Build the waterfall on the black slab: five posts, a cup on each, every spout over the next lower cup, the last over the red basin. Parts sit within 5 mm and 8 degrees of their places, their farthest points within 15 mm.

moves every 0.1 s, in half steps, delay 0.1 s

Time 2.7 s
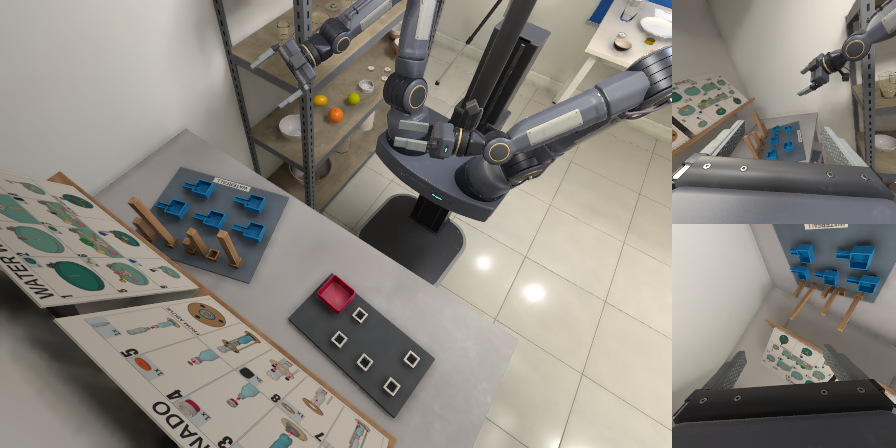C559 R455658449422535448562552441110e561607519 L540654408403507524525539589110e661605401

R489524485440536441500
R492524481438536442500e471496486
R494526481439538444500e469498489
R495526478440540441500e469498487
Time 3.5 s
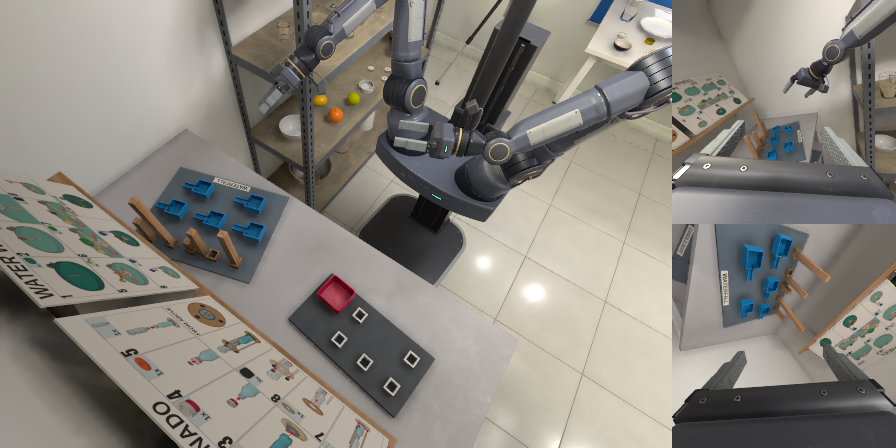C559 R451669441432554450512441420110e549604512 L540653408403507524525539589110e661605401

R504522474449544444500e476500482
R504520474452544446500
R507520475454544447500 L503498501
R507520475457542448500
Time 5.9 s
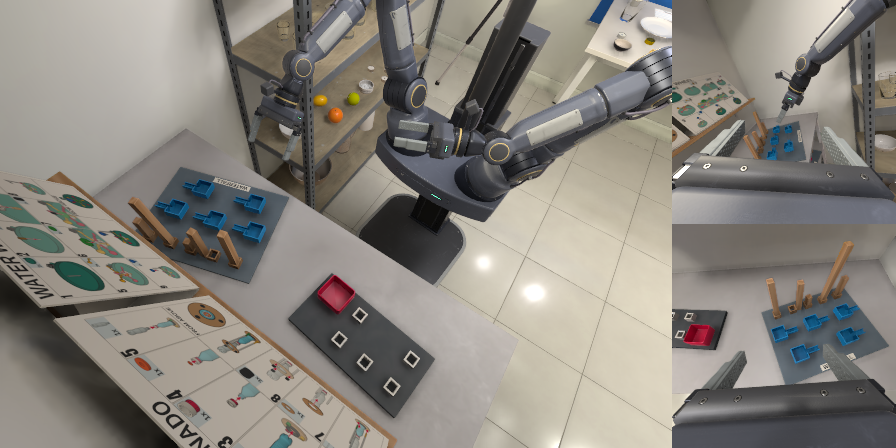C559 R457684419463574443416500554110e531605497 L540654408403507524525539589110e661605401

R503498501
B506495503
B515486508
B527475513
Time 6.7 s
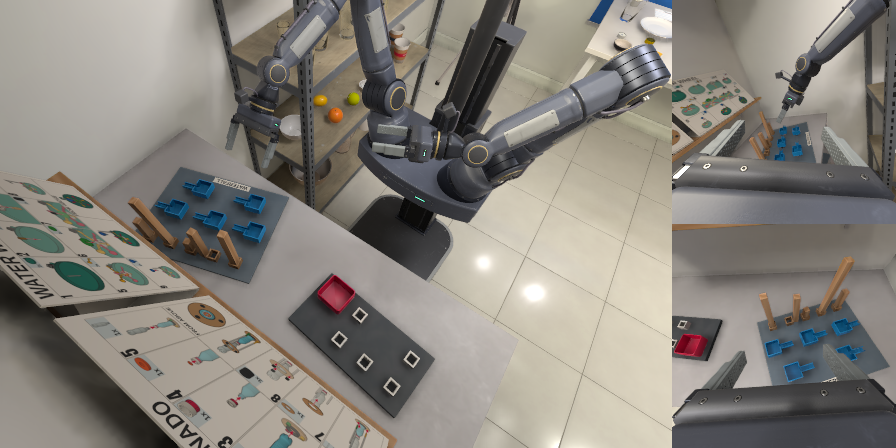C559 R440684409466574441413500550110e510605491 L524653403402507519520539590110e645605402

B541463520
B535468518
B526476513
B516486507
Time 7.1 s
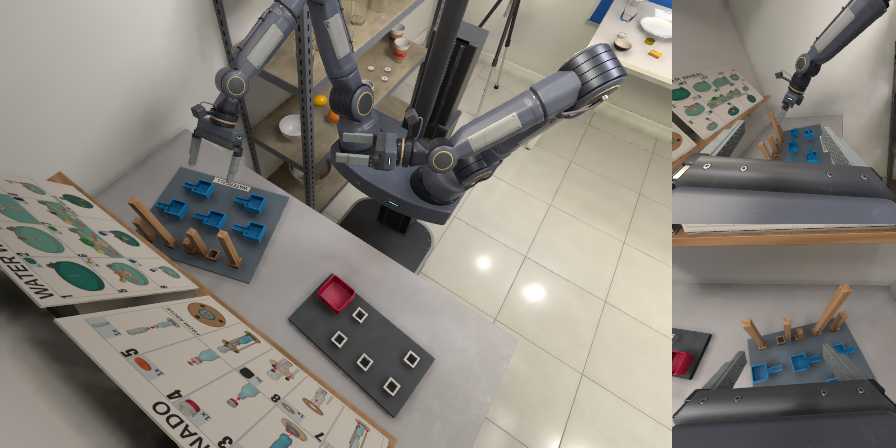C559 R419685396470574440410500544110e485605482 L503654394401507514515539591110e625605401

hold
hold
hold
hold
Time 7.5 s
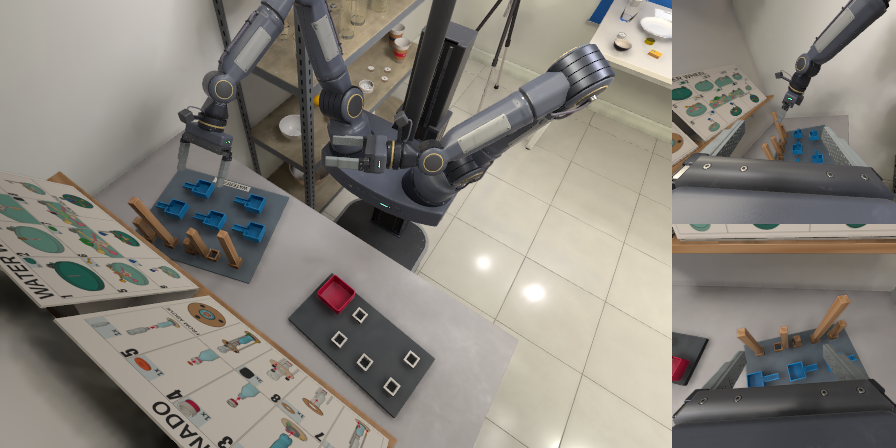C559 R416684393471574439410500543110e480605480 L500653392401507512514539591110e621605400

hold
hold
hold
R496498489500500500460 L524496495
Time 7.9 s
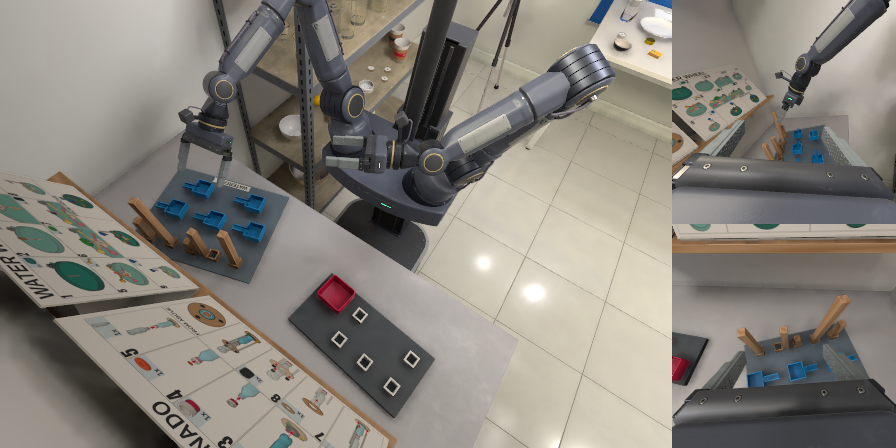C559 R415684393471574439410500543110e480605480 L499654392401507512514539591110e620605400

R490502474500500500460 L546490486
R485522459500500500460 L572484476
R480546450 L591482468
R478570448500500500460 L602482464
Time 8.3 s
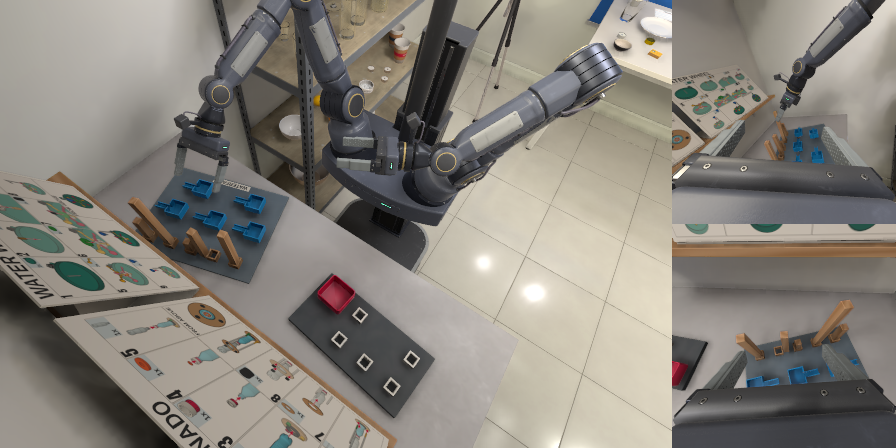C559 R413686388471574439410500543101e476606475 L508652390401507512514539591110e629608406

R479582452498500501462 L606480465
R484586461 L608480464
R487582471 L608480464
R492564481 L610480464
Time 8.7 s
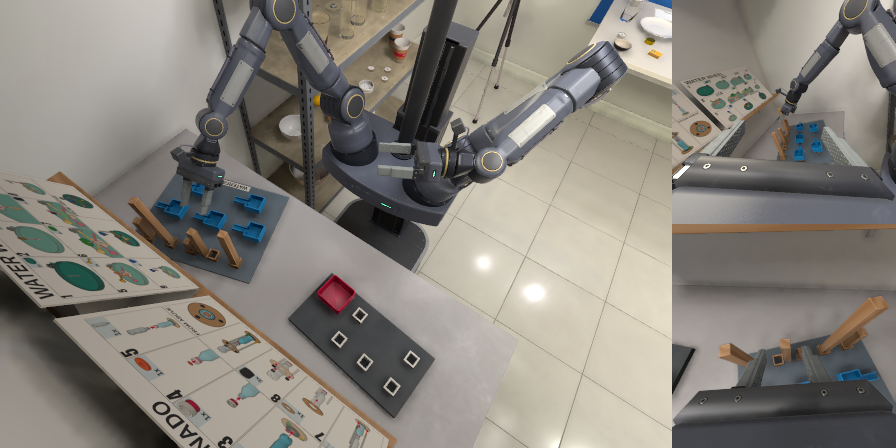C559 R409703377471574439410501543048e464613463 L529648382401507512514539591110e643616422

R495542489500502500500 L610480464
R498518494 L612480463
R500504500 L610480462
L606478463
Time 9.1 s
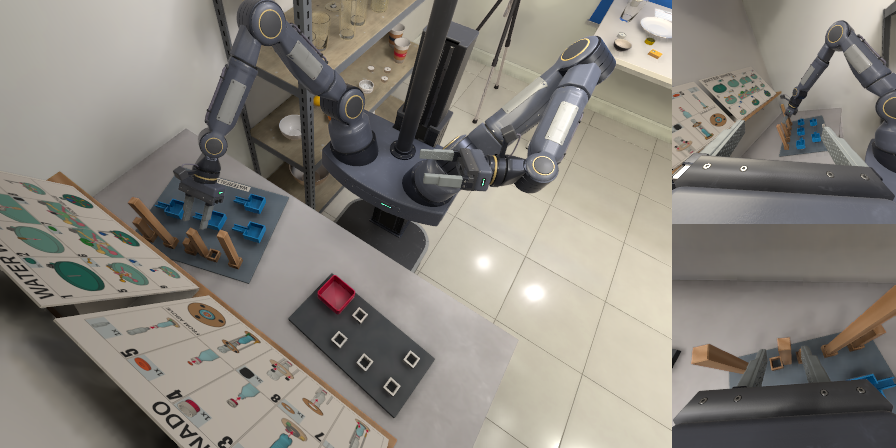C559 R407713374471574439410500544048e458618458 L552644374401507512514539591110e645620434

L606478465
L610478464
L606480463e506498479
L602480464
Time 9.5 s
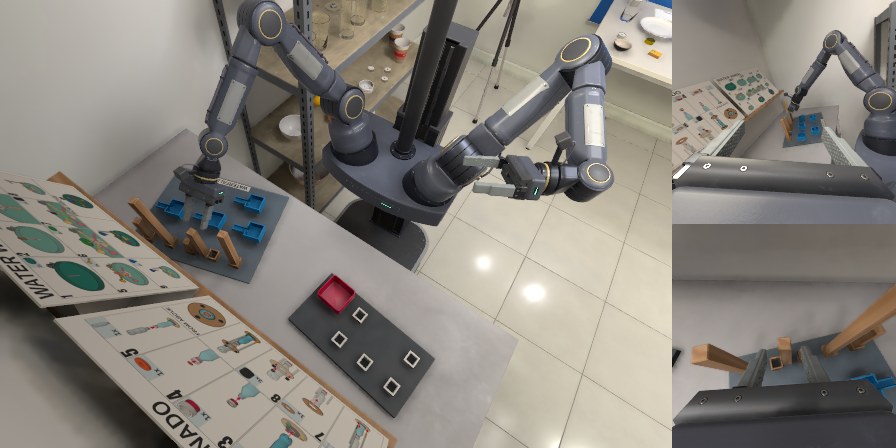C559 R407713374471574439410500544048e458618458 L575640366401507512514539591110e645620435

L592480467
L572484476
L549488483e515508481
L525492492e516512491
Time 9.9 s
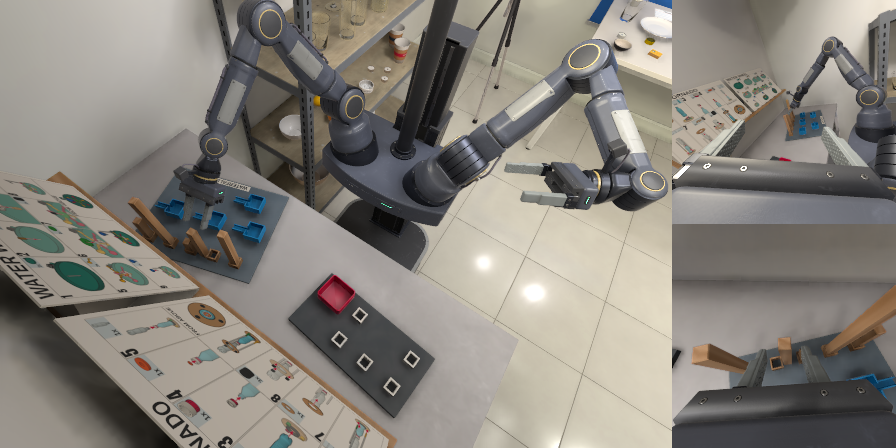C559 R407713374471574439410500544048e458618458 L594637359401507512514538591110e646620429

hold
hold
hold
hold
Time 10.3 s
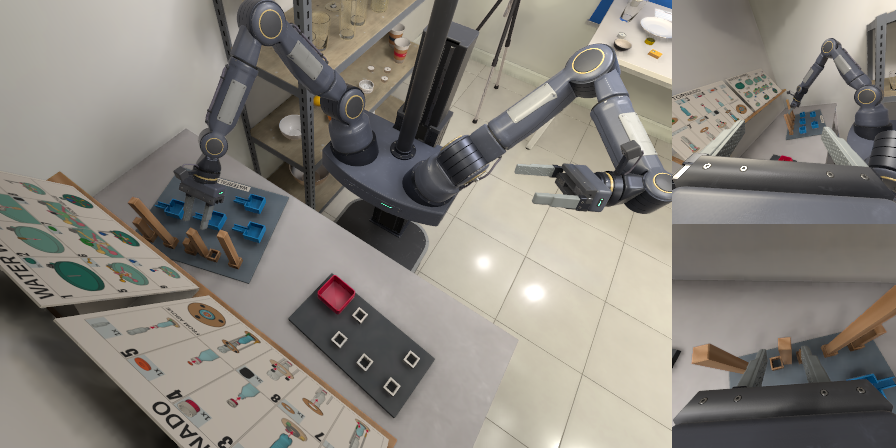C559 R407713374471574439410500544048e458618458 L597636358401507512514539591110e648621428

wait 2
R501498502 L501496504
hold
L501498502
hold
R500500500
R498512492
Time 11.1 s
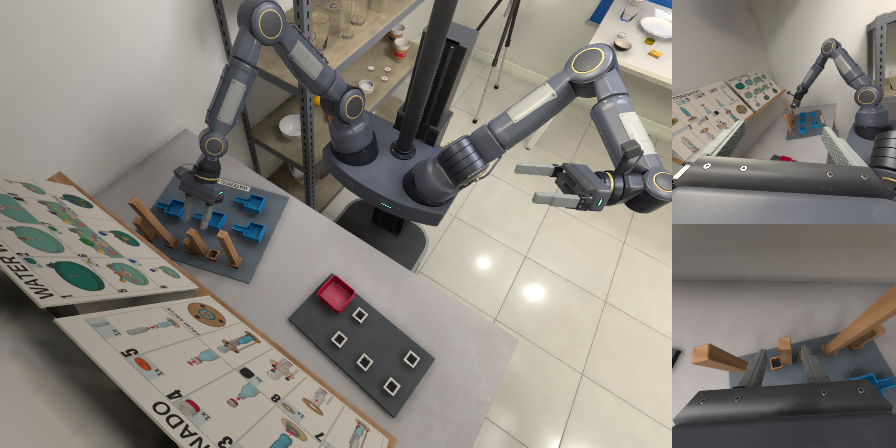C559 R407713374471574439410500544048e458618458 L597636358401507512514539591110e648621428

R493526485
R489538478501498502500
R487542477
R488538476
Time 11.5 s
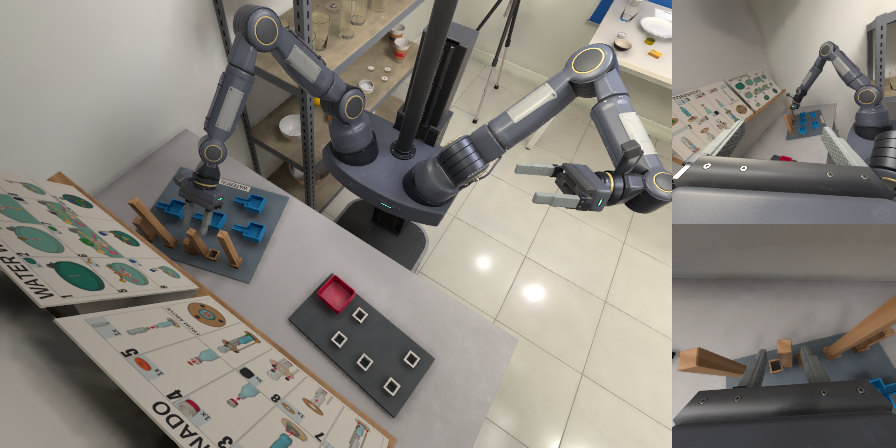C559 R406717371470574439410500544048e454621455 L597636358401507512514539591110e648621428

R490530482
R495516491
hold
hold
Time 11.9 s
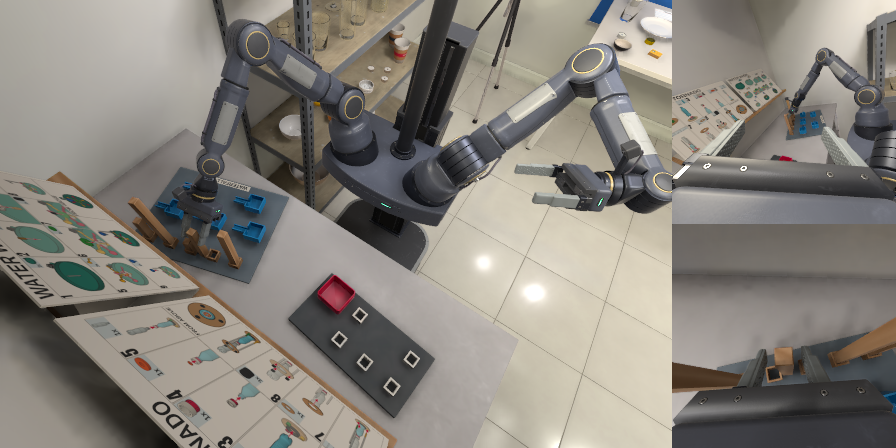C559 R404724367471574439410500543048e450626451 L597636358401507512514539591110e648621428

R501498502498500501460
R501498502500500500460
R501500502500500500460
R503498501500500500461
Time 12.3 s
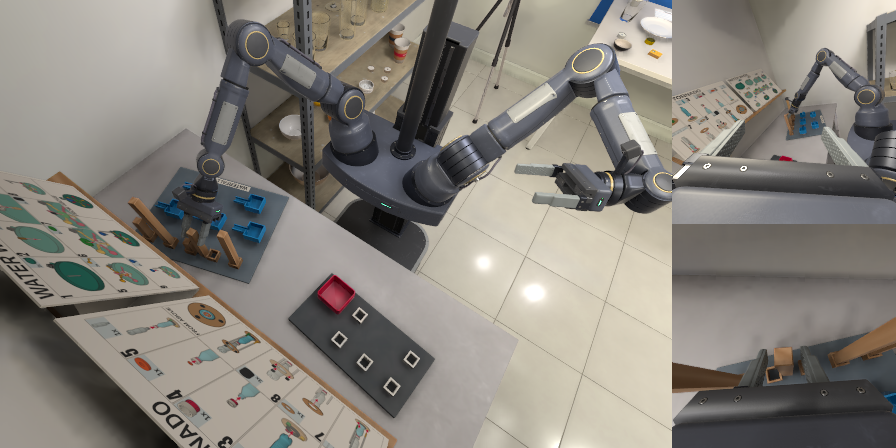C559 R404724367470574439410500543039e450627451 L597636358401507512514539591110e648621428

hold
R501498502
R501496502
R501480502
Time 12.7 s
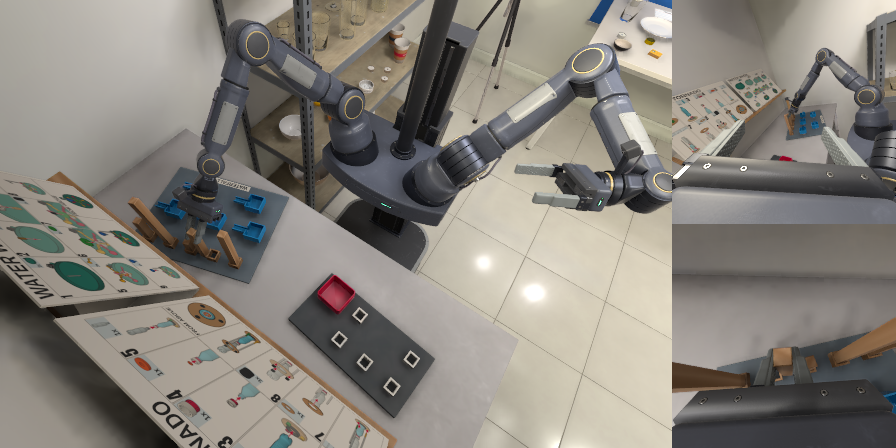C559 R404724367470574439410500543021e450626451 L597636358401507512514539591110e648621428

R501464502
R501458497
R505460490
R518460471
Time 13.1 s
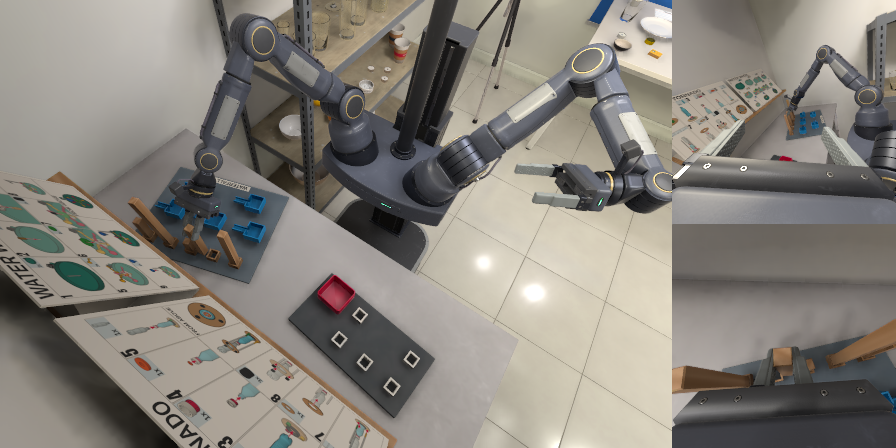C559 R404718367471574439410500543021e453623451 L597636358401507512514539591110e648621428

R533458452500498500500
R553458435500490500500e532486469
R567462427500480500500e521492475
R576468426498474501500e518496476
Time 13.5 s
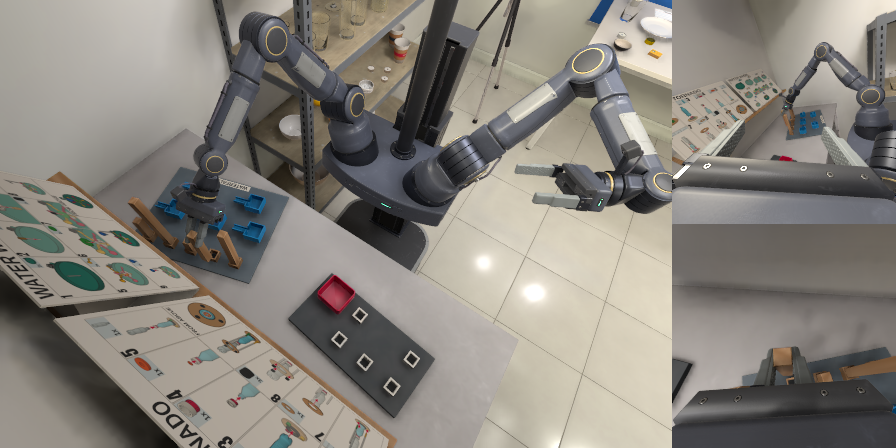C559 R413709355474574438408500539021e461619445 L597636358401507512514539591110e648621428

R582472427498472501500e517500474
R589478429500470500500
R589480430500468500500
R591484434498468501500
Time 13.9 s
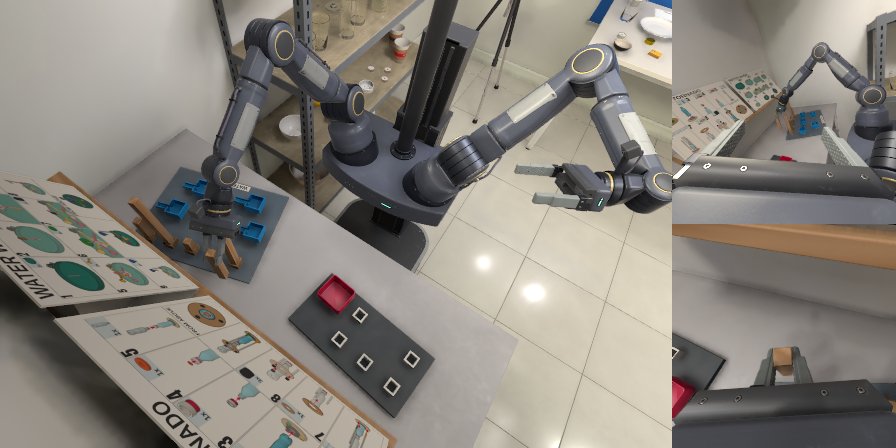C559 R430704340487574434402499519021e464619440 L597636358401507512514539591110e648621428

R594488438498468501500
R598490438499468498500
R595492441499468498500
R597494441500466500500
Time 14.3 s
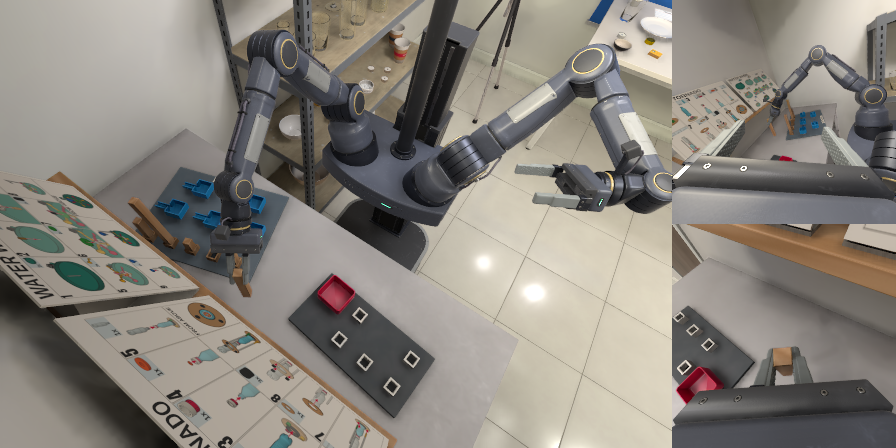C559 R450702326503574432400500496021e466621433 L597636358401507512514539591110e648621428

R596496445500466500500
R599498446500468500500e503528457
R601500448498468501500e505532455
R602502450497466499500e514534450
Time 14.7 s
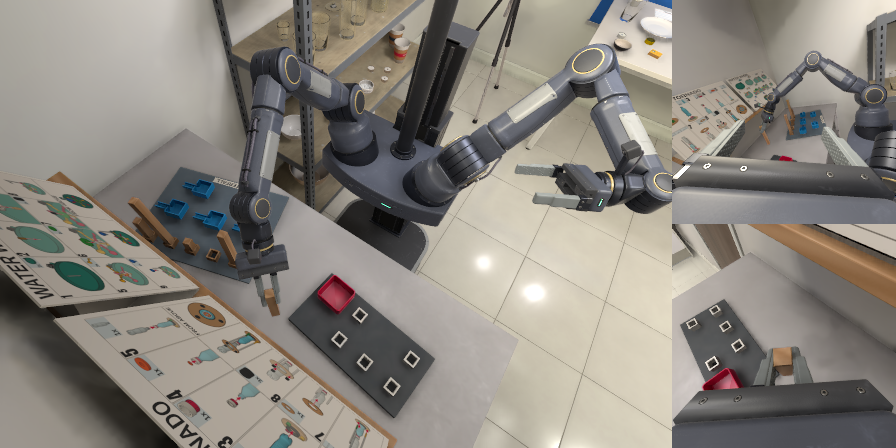C559 R471702314519574435404500472021e468626424 L597636358401507512514539591110e648621428

R598504453499466498500e519536448
R601506454499468498500e523540445
R599510455498470501500e528544443
R602512456498470501500e535548443
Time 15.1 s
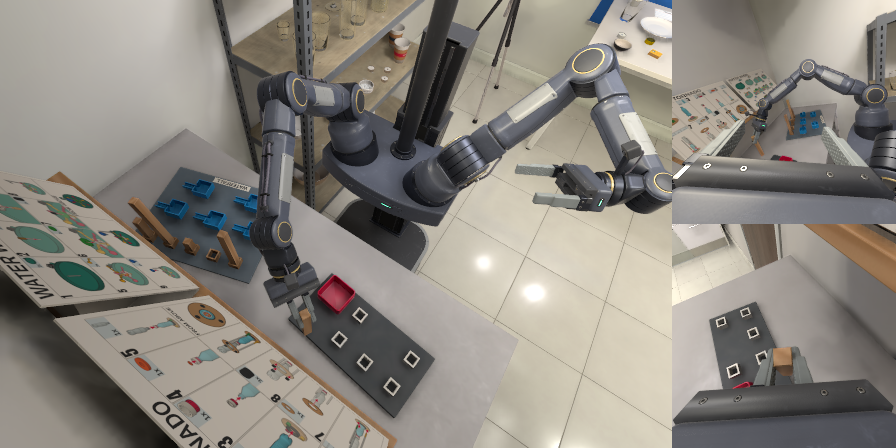C559 R492704303534574442414500449021e472633413 L597636358401507512514539591110e648621428

R602512458500470500500
R601516460500470500500
R598520464498472501500
R592524467497476499500
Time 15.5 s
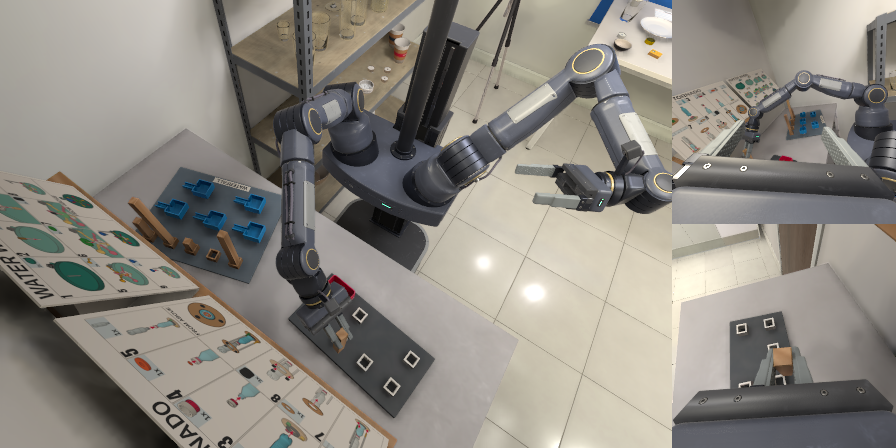C559 R513707294546574451427500432021e481644401 L597636358401507512514539591110e648621428

R584526474499482498500
R558524484499490498500
R537520491
R514508498
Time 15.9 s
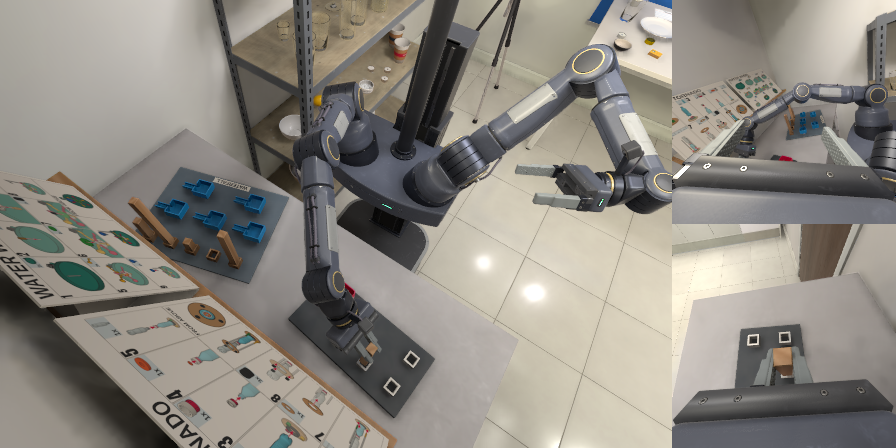C559 R529713289552573456435500424021e492656392 L597636358401507512514539591110e648621429

hold
R499498503
hold
R499500503
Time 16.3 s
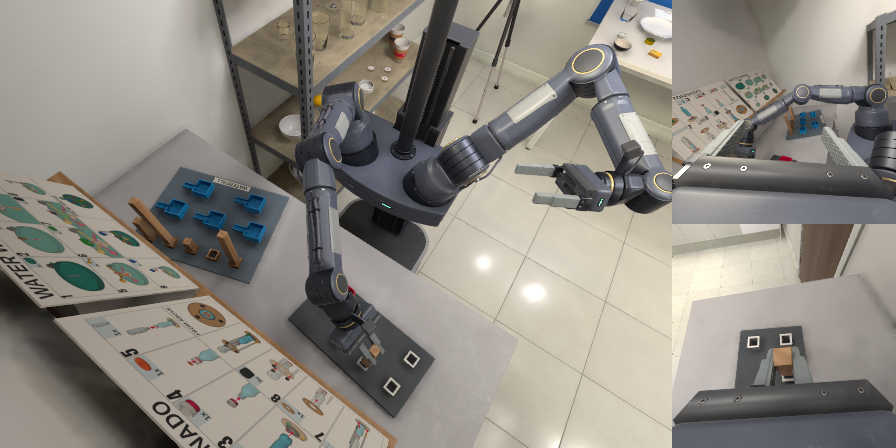C559 R530714288552573456435500424021e493658391 L597636358401507512514539591110e648621429

R495504504
R491510505501500502500
R494514506
R495516506
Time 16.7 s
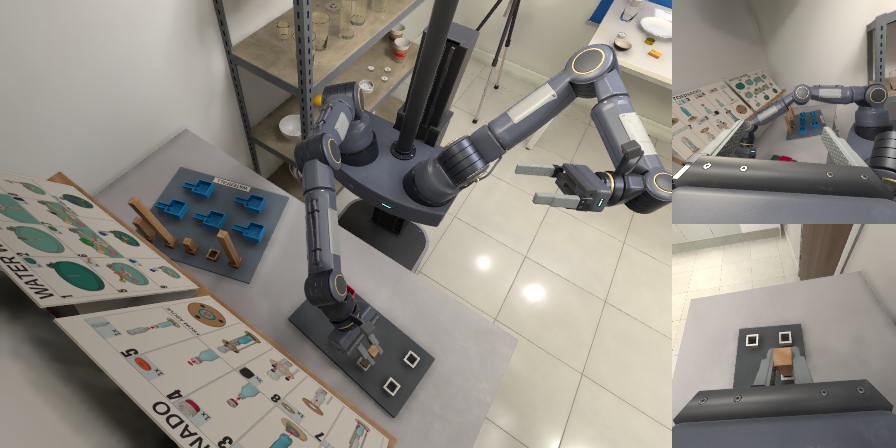C559 R529716288551574456435500424021e492658391 L597636358401507512514539591110e648621429

R499516503
R499518503
R499524503
R499532504
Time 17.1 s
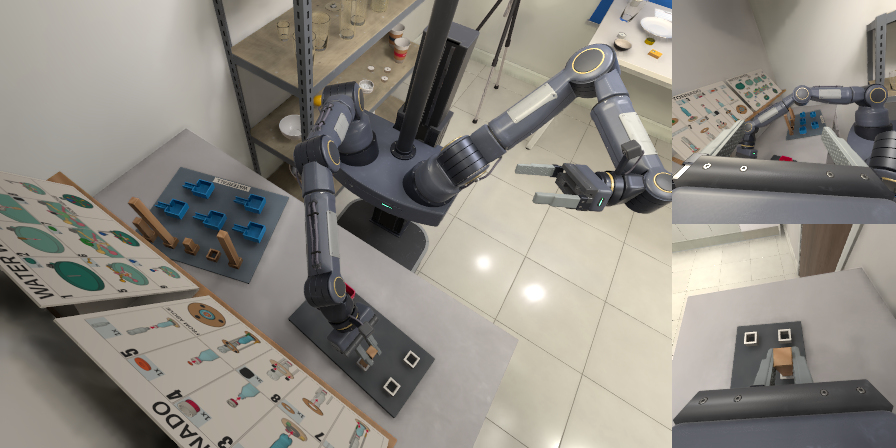C559 R529719289551574456435500424021e492659391 L597636358401507512514539591110e648621428

R501536502
R501536502
hold
R499520504
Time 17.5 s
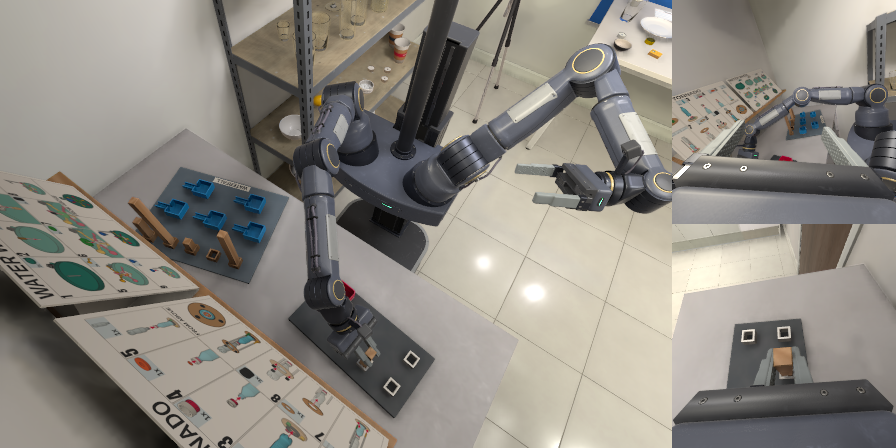C559 R529722288552573455435500424021e492661390 L597636358401507512514539591110e648621428

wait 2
R499512504
R499504504501500502518
R499502504
hold
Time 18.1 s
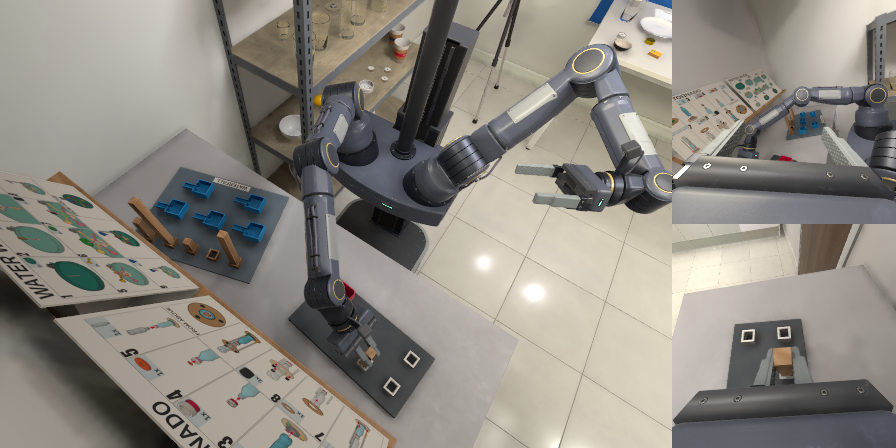C559 R529722289551573455435500424021e491661391 L597636358401507512514539591110e648621428

hold
hold
R501496502
R499494504
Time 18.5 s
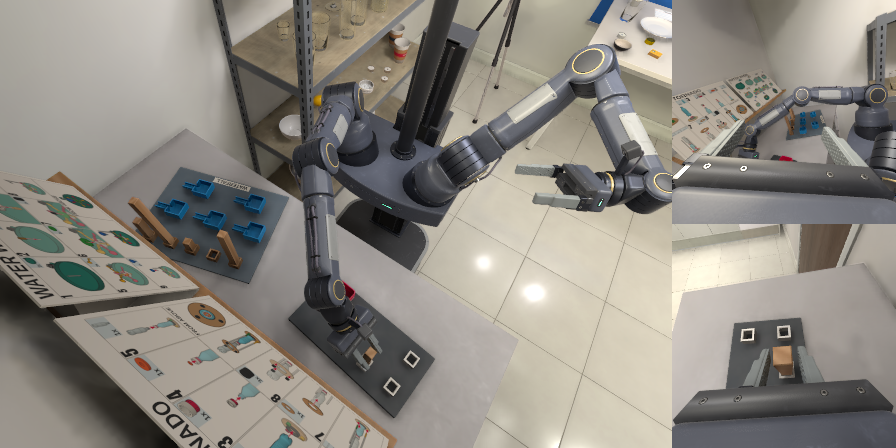C559 R529723289551574456435499424039e491661391 L597636358401507512514539591110e648621428

R491482511
R481464519
R474450523
R473448527
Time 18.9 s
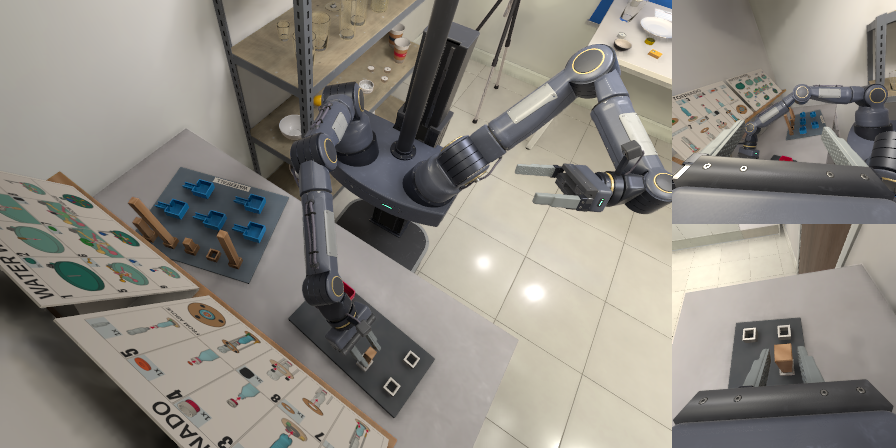C559 R527719290551574455435499424039e489657392 L597636358401507512514539591110e648621428

R475458533500502500500
R477472541500506500510
R471486561502512499500
R460492581502516499500e449430564
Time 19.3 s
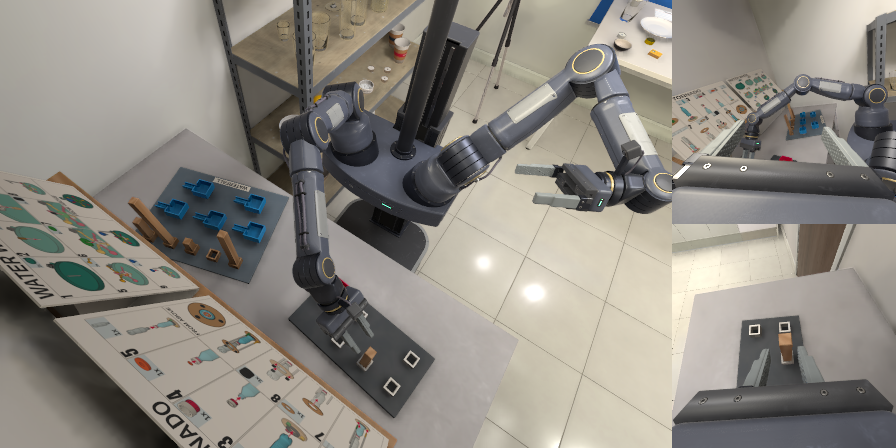C559 R522711297550574454433499426039e484646399 L597636358401507512514539591110e648621428

R447496594500518500500
R440500598500520500500
R434506598502522499500
R432506592502522499500
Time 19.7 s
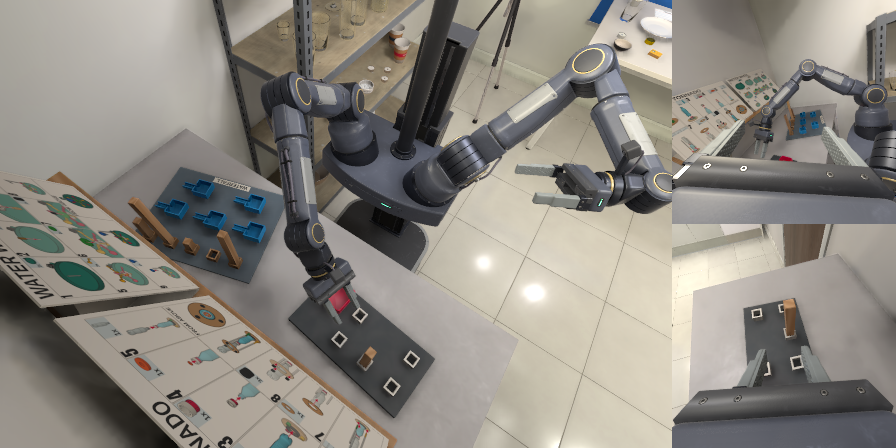C559 R511710314543574448424499435049e473632414 L597636358401507513514539591110e648621428

R425508590503522501500
R424508586503522501500
R418510586503524501500
R419510582500524500500
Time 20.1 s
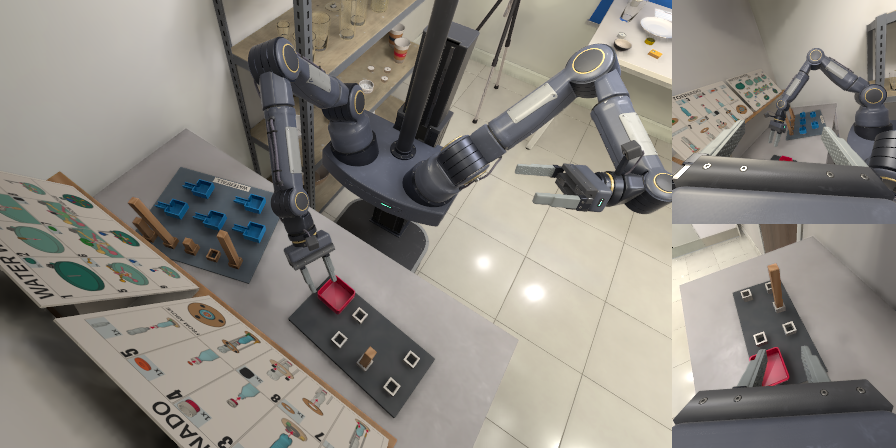C559 R496712333534574442414500449049e466623430 L597636358401507513514539591110e648621428

R415510578500524500500
R412512575500524500500
R408512575502524499500
R409514570502524499500
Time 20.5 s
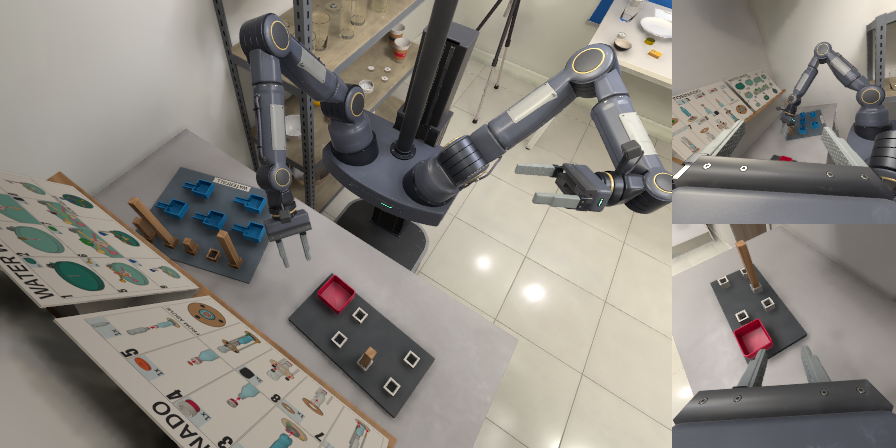C559 R478714349523574437406499465049e460619445 L597636358401507513514539591110e648621428

R404514567501524502500
R404514563501524502500e477508560
R397516561500526500500
R396518557502526499500
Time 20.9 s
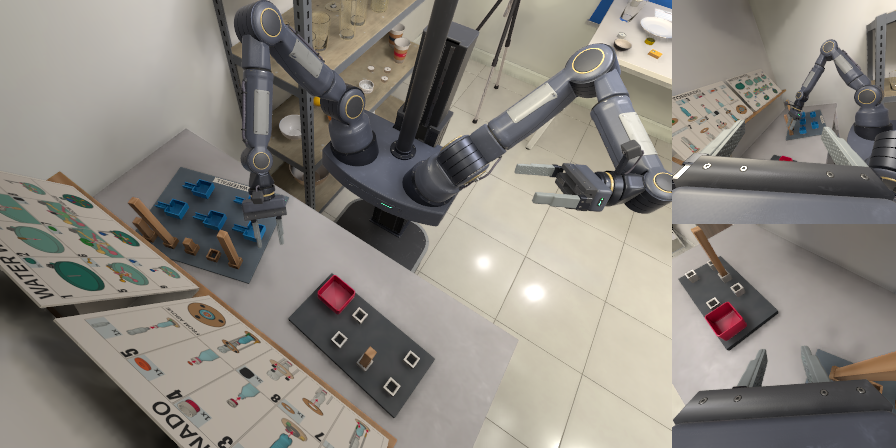C559 R458717363512575435402499482049e455620458 L597636358401507512514539591110e648621428

R395518553502524499500
R397518546500524500500
R392520542500524500500
R392520536501522502500
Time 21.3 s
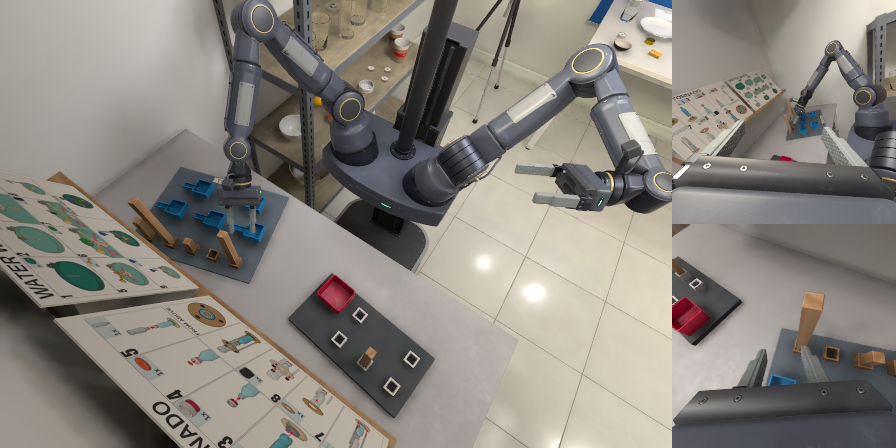C559 R436721374500575434400500500049e451623467 L597636358401507512514539591110e648621428

R389522528501522502500
R389524522500522500500
R392528510500520500500
R405526498500518500500
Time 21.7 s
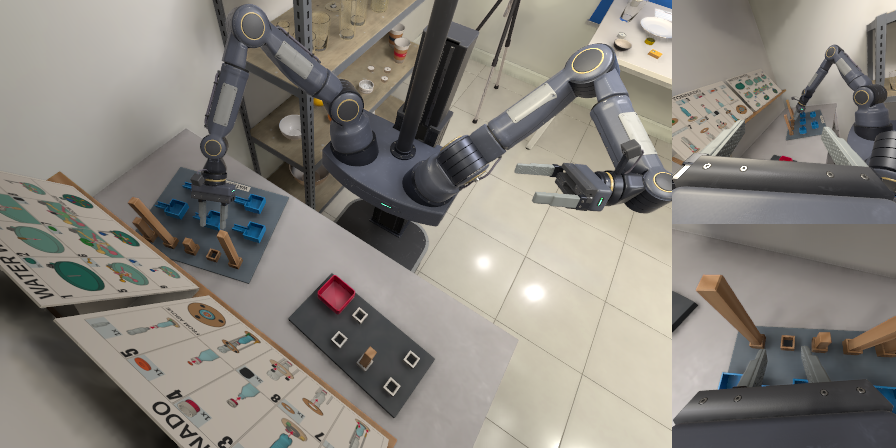C559 R413726380489575435401500516049e446628469 L597636358401507512514539591110e648621428

R428522491500514500500
R453516489501510502500
R479508492
hold
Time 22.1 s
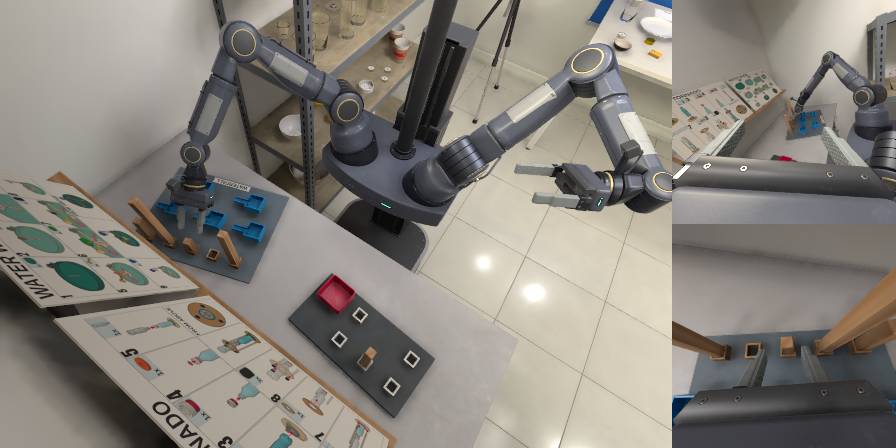C559 R397731379483575437403500526049e441634463 L597636358401507512514539591110e648621428

hold
hold
hold
R500512494
R497528484499500498500
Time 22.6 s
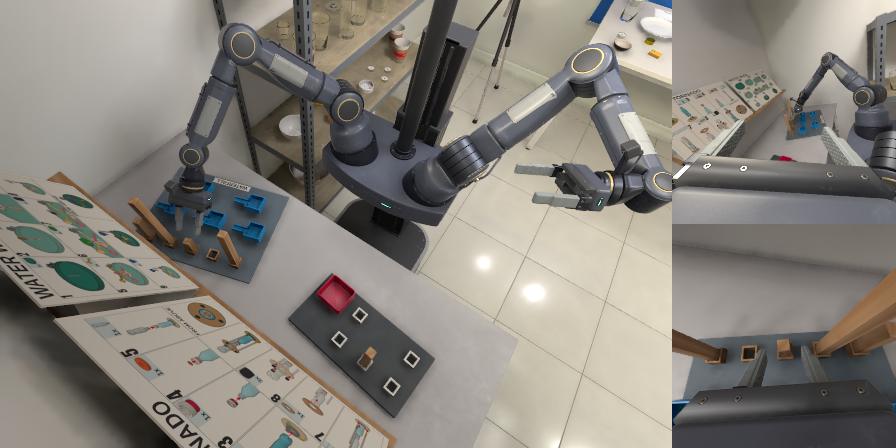C559 R396731378482575437404499527049e441635463 L597636358401507512514539591110e648621428

R495538476
R494540473
R495536476
R497528482
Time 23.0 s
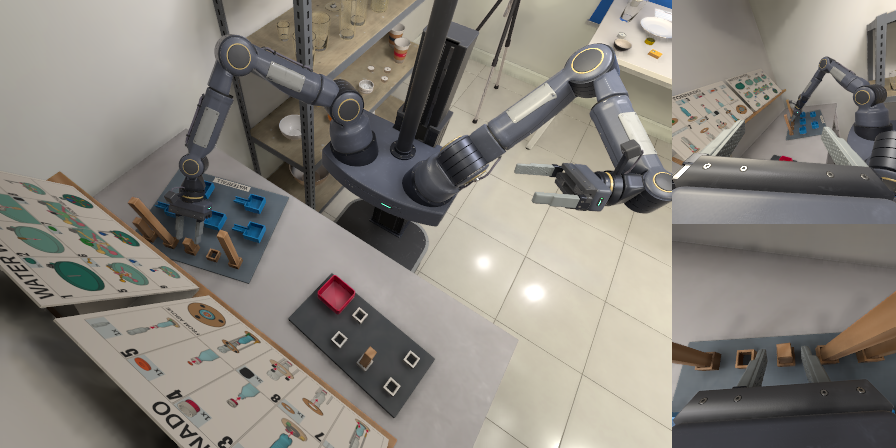C559 R395739373483576437404500527049e437641458 L597636358401507512514539591110e648621428

R500516492
hold
R501498502
R501498502500500500460
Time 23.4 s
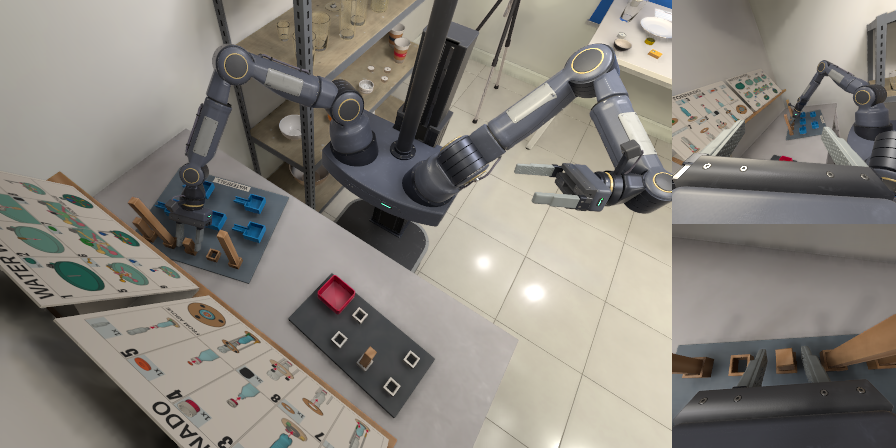C559 R395743371483575437404500527049e436645456 L597636358401507512514539591110e648621428

R501498502500500500460
R501498502500500500460
hold
R501498502500500500461
hold
